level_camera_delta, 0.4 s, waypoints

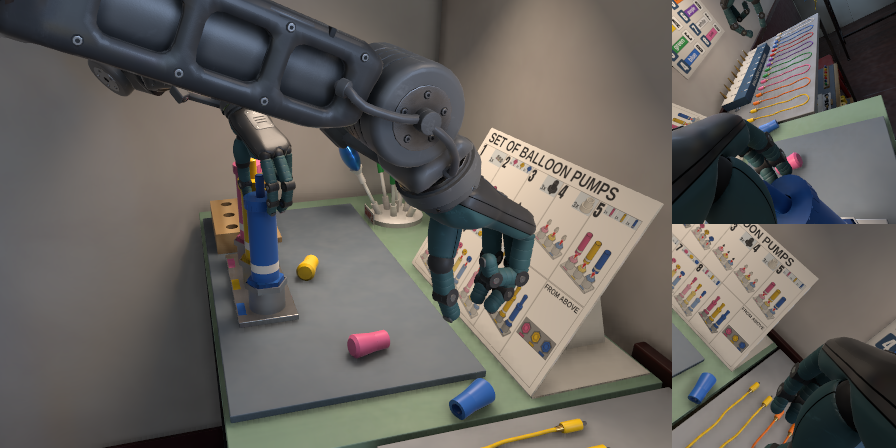R 120 275 473, -1 100 0, 85 1 52, 26, tips 15 26 125, 24 67 126, 6 68 125, -10 40 66. L -118 312 851, 0 100 0, -67 0 74, 59, tips 15 -10 124, 24 -83 125, 6 -84 125, -10 -40 66. Base. Camera 1285, 0 38 92, 100 1 0

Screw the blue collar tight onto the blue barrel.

R500500499500500500499t500500500i500500500m500500500r500500500 L501500500499409500500t500500500i500500500m500500500r500500500 B500500500
